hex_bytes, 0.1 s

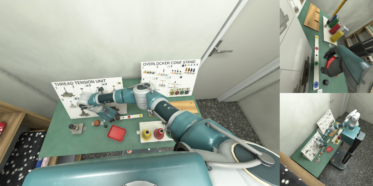R -178 674 204, 0 100 0, 94 0 -34, 32, tips 15 23 125, 24 70 125, 6 70 125, -10 40 66, -22 39 60. Base. Head -5 60. Camera 758, 0 87 50, 100 0 0

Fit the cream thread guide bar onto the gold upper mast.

80F82D7F68027FB645AA4800800800800800800800800800800800800800800800800800800800800
